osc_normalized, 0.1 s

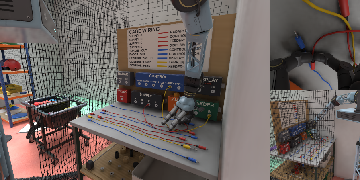R 797 143 4, -6 13 -99, -99 -10 5, 1, tips 0 -18 157, 30 124 157, 0 6 160, -30 125 157. Base. Camera 228 -479 390, 38 90 -22, 92 -39 0

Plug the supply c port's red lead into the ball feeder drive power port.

[0.001, 0.001, 0.011, 0.000, 0.000, 0.000, 1.00, 0.000, 0.018, -0.006, 0.000, -0.019, 0.019, 0.000, -0.028, -0.012, 0.000, -0.012, 0.011, 0.000, 0.000, 0.000]
